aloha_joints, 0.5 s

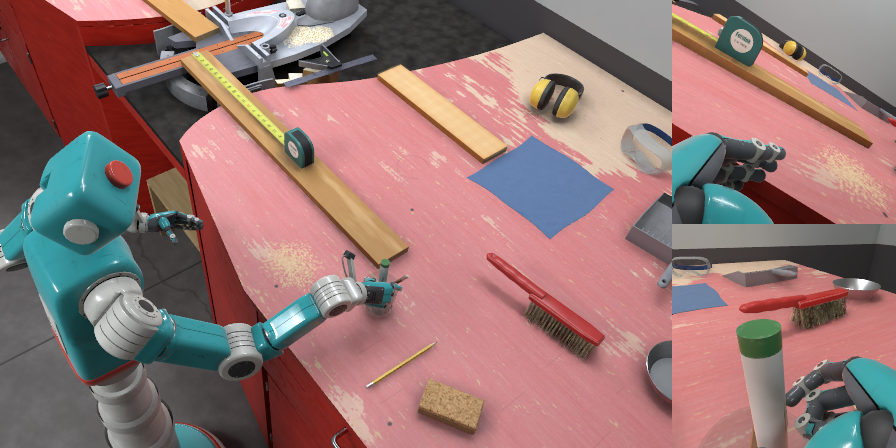R joints 43 15 12 84 15 -66 54, 502 -254 1020, 61 48 -63, 63 -78 1, 17, tips 10 12 72, 10 50 73, 4 29 49, -6 26 43, -14 26 39. L joints -35 30 11 137 80 -25 43, 261 115 978, 31 -94 -11, -94 -33 13, 63, tips 10 8 81, 14 -69 82, 3 -70 83, -8 -70 80, -19 -69 68. Torso joints 397. Camera -56 -766 2052, 42 50 -76, 80 -60 4
[-0.604, 0.530, 0.184, 2.390, 1.388, -0.440, 0.745, 1.00, 0.010, 0.008, 0.081, 0.014, -0.069, 0.082, 0.003, -0.070, 0.083, -0.008, -0.070, 0.080, -0.019, -0.069, 0.068, 0.751, 0.265, 0.208, 1.468, 0.259, -1.146, 0.945, 0.27, 0.010, 0.012, 0.072, 0.010, 0.050, 0.073, 0.004, 0.029, 0.049, -0.006, 0.026, 0.043, -0.014, 0.026, 0.039, 0.397]

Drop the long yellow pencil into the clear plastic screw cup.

[-0.604, 0.530, 0.184, 2.391, 1.388, -0.440, 0.744, 1.00, 0.010, 0.008, 0.081, 0.014, -0.069, 0.082, 0.003, -0.070, 0.083, -0.008, -0.070, 0.080, -0.019, -0.069, 0.068, 0.748, 0.292, 0.227, 1.551, 0.272, -1.227, 0.952, 0.25, 0.010, 0.013, 0.072, 0.010, 0.049, 0.073, 0.004, 0.029, 0.049, -0.006, 0.026, 0.043, -0.014, 0.025, 0.039, 0.397]
